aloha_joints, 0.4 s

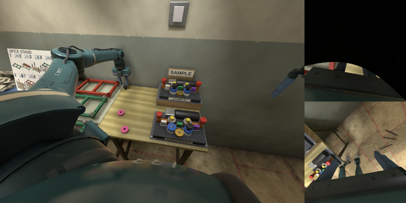R joints 105 31 -88 71 -81 104 -138, 546 -194 263, 0 0 -100, 0 -100 0, 110. L joints 95 61 -115 49 105 -76 11, 493 585 54, 0 0 -100, 43 -90 0, 39. Torso joints 347. Base. Camera 96 48 479, 59 42 -69, 58 -81 0
[1.655, 1.071, -1.999, 0.858, 1.837, -1.333, 0.195, 0.35, 1.838, 0.544, -1.528, 1.245, -1.410, 1.812, -2.416, 1.00, 0.347, 0.000, 0.000, 0.000]

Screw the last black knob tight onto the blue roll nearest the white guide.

[1.637, 1.066, -1.995, 0.851, 1.841, -1.321, 0.193, 0.35, 1.838, 0.544, -1.528, 1.245, -1.410, 1.813, -2.416, 1.00, 0.347, 0.000, 0.000, 0.000]
